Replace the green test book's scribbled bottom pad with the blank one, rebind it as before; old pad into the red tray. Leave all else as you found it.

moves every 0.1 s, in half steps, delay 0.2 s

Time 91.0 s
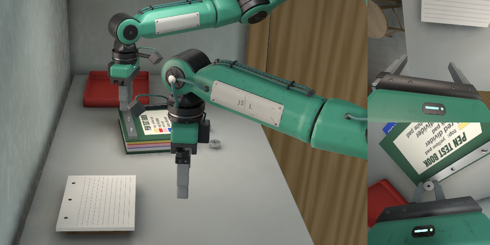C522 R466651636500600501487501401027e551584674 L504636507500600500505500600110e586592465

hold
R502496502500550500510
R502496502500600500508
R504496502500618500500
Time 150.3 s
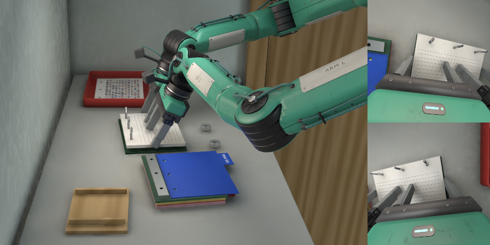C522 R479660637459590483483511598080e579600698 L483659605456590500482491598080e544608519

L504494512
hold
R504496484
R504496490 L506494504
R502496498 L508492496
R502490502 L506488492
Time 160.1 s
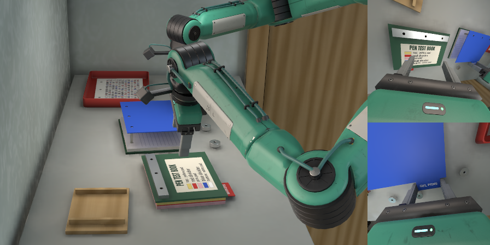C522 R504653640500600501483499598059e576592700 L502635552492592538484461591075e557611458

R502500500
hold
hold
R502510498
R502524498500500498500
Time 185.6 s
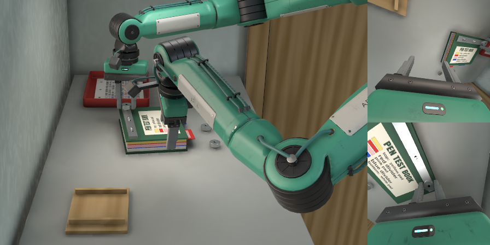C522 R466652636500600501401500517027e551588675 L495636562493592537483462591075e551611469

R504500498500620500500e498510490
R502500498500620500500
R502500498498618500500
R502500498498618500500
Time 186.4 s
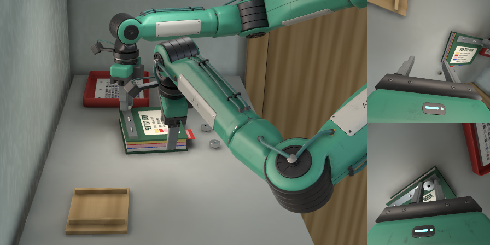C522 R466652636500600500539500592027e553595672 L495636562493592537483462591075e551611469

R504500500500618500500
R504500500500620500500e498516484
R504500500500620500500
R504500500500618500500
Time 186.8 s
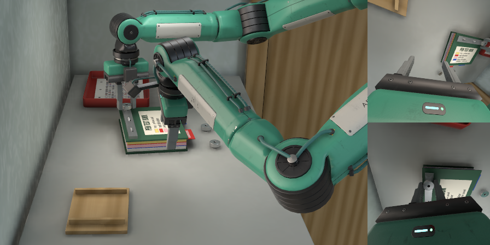C522 R466652636500600500592500539027e554599670 L495636562493592537483462591075e551611469

R504500500500602500510
R504500500500518500508
R504500500500430500500e492484506
R502496500500390500500
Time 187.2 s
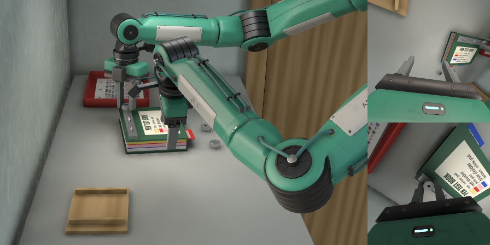C522 R466652636500600500584500446028e555603667 L495636562493592537483462591075e551611469

R500496498500382500500
R502498498500382500500
R502496500500382500500e492476508
R502496500500382500500
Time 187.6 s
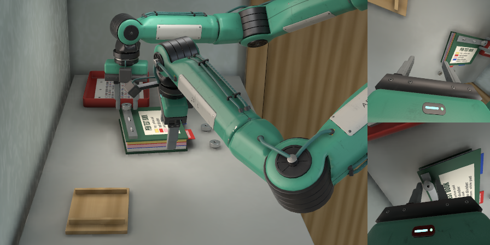C522 R467652636500600500599500511035e554600670 L495636562493592537483462591075e551611469

R502498500500382500500
R502498498500380500500
R502496498500380500500
R502496498500382500500e492480502
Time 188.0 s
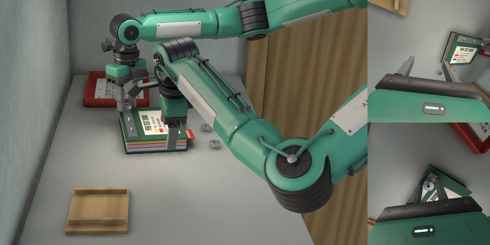C522 R466652636500600500553500585035e553595672 L495636562493592537483462591075e551611469

R502496500500380500500
R502498500500382500500
R502498498500382500500
R502496498500382502500e492482502
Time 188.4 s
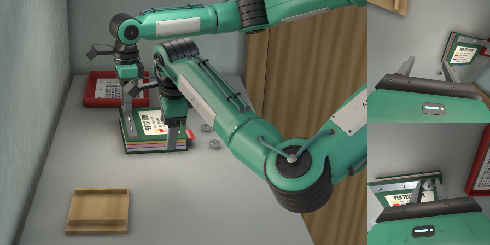C522 R466652636500600500466500594035e552592674 L495636562493592537483462591075e551611469

R502498498500382502500
R502498500500382500500
R502496500500382500500
R502496500502380502500
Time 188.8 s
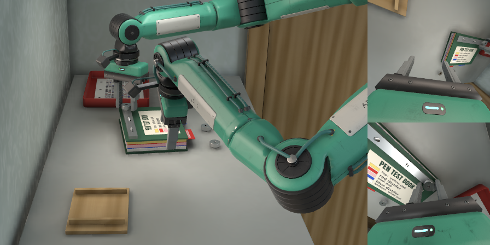C522 R466652636500600500405500532035e551589675 L495636562493592537483462591075e551611469

R504498500502382502500e494486500
R504498498500380500500
R502496498500382500500
R502498498500382500500
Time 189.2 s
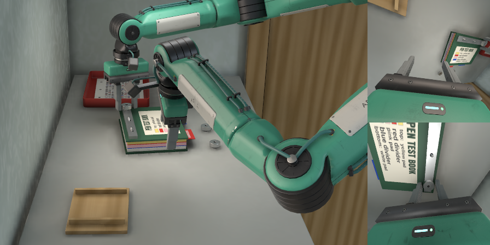C522 R467652636500600500416500446035e551586676 L495636562493592537483462591075e551611469

R502498500500390500500
R502498500500432500500
R502496498500476502500
R502496498
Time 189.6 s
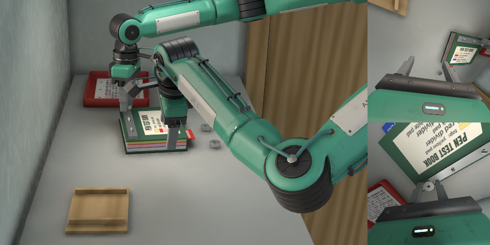C522 R467652636500600500477500403035e550584676 L495636562493592537483462591075e551611469

R502498500500500500500e494494494
hold
hold
R502498498500550500489
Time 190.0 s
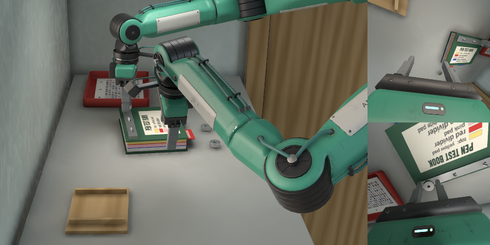C522 R467652636500600500498500400035e550584676 L495636562493592537483462591075e551611469

R502498498500600500500
R504498498500618500500
R504498498500618500500e496510490
R504498498500618500495
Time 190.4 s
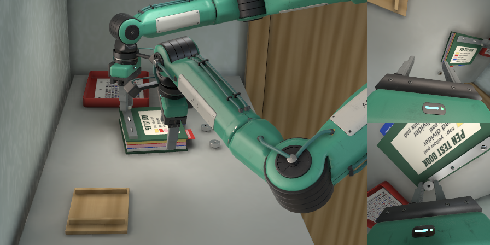C522 R466652636500600500462500408027e551584676 L495636562493592537483462591075e551611469

R504498498500618500500
R504498498498620500500
R502498498498618500500e498510490
R502498498500618500500
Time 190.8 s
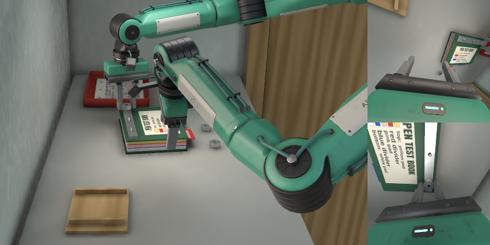C522 R466652636500600501408500461027e551587676 L495636562493592537483462591075e551611469

R502498498500620500500
R502498498498618500500
R502498498498618500500e498512488
R502498498500618500500
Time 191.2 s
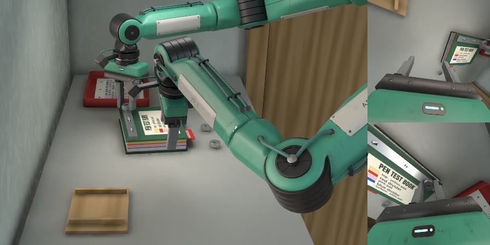C522 R466652636500600501419500558027e552590675 L495636562493592537483462591075e551611469

R502498498500620500500
R502498498500620500500
R502500498498620500500e498512488
R502500500498618500500
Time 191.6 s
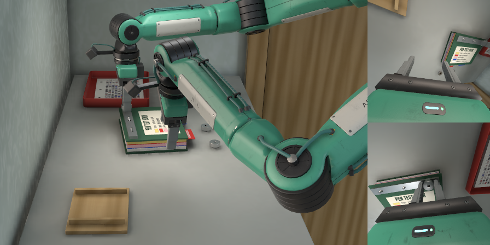C522 R467652636500600500483500599027e552593673 L495636562493592537483462591075e551611469

R502500500500618500500
R502500500500618500500
R502500500500620500500
R502500500500618500500e500514486
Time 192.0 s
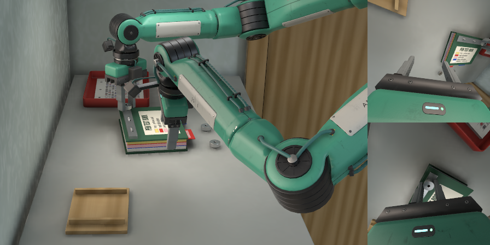C522 R466652636500600500574500567027e553596671 L495636562493592537483462591075e551611469

R504500500500618500500
R504500500500618500500
R504500500500602500510
R504500500500520500508
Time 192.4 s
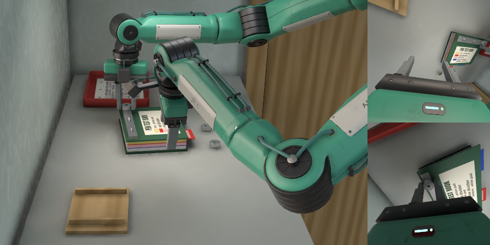C522 R466652636500600500600500494027e554600669 L495636562493592537483462591075e551611469

R504500500500430500500e494482506
R504500500500388500500
R504498500500380500500
R502496498500380500500
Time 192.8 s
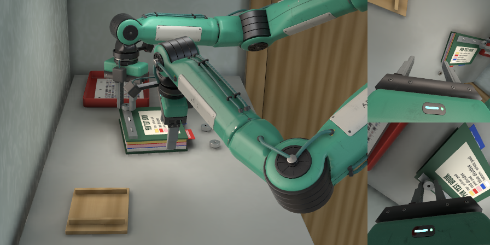C522 R466652636500600500594500466029e554601668 L495636562493592537483462591075e551611469

R500496500500382502500e490478508
R502498500500382502500
R502496500500382500500
R502496498500380500500
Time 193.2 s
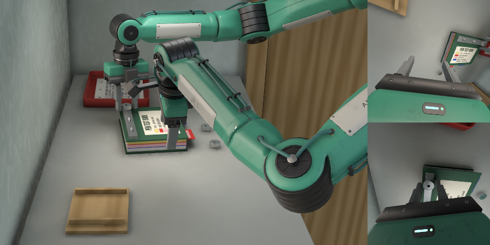C522 R466652636500600500585500553035e553597671 L495636562493592537483462591075e551611469

R502498500502380500500e492480502
R502498500502380500500
R502496500500382500500
R504498498500382500500
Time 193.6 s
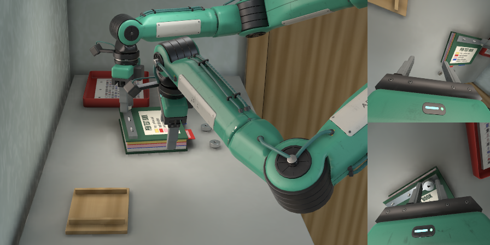C522 R466652636500600500511500599035e552593673 L495636562493592537483462591075e551612469

R502496498500382500500e494482500
R502496498500382500500
R502498500500382500500
R502498500500382500500
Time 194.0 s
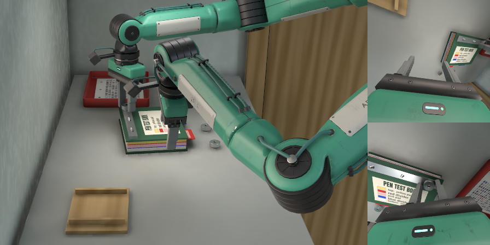C522 R466652636500600500429500570035e552590674 L495636562493592537483462591075e551611469

R502496498500382502500
R502498498500380502500e492484500
R502498500500382500500
R502496500500382500500
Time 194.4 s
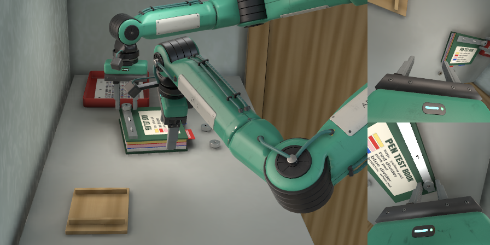C522 R466652636500600500401500488035e551588675 L495636562493592537483462591075e551611469

R502498498500382500500
R502498498500380502500
R502498498500390502500e494488496
R502496500502432500500
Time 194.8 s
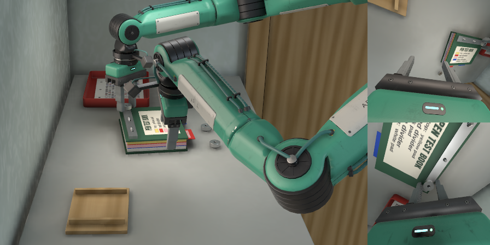C522 R466652636500600500447500415035e551585676 L495636562493592537483462591075e551612469

R502496498500476500500
hold
hold
R502498500500550500489
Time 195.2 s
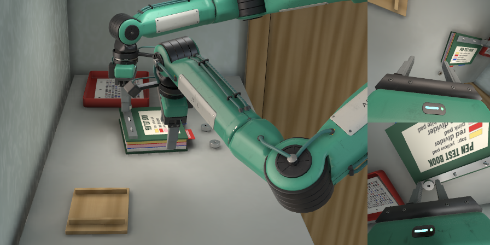C522 R466652636500600500498500400035e550583676 L495636562493592537483462591075e551611469

R502498500500600500500
R504498498500618500500
R504498498500618500500e496508492
R504498498500618500496
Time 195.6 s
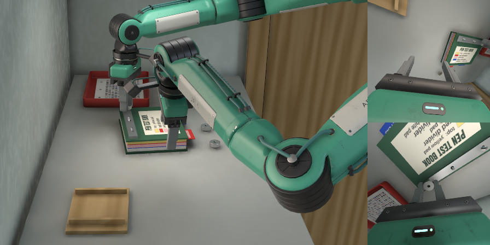C522 R466652636500600500462500407027e550585676 L495636562493592537483462591075e551611469

R504498498500620500500
R502498498500620500500
R502498498500618500500
R502498498498620500500e498510490
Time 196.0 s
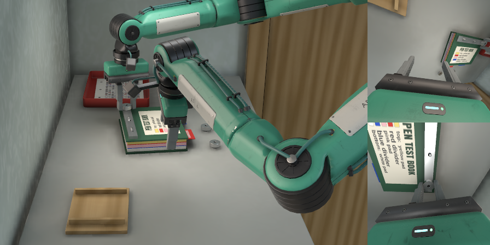C522 R466652636500600500404500472027e551587676 L495636562493593537483462591075e551611469

R502498498498618500500
R502498498500618500500
R502498498500620500500
R502498498498618500500e498512488
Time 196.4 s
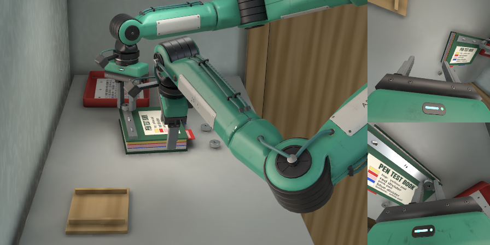C522 R466652636500600500412500548027e552589675 L495636562493592537483462591075e551611469

R502498498498620500500
R502498500500618500500
R502498500500618500500
R502498500500618500500e498512488
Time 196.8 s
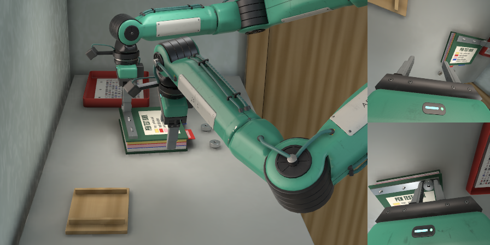C522 R466652636500600500494500600027e552593673 L495636562493592537483462591075e551611469

R502498500500620500500
R502498500500620500500
R502498500500620500500
R502498500500620500500e500516484
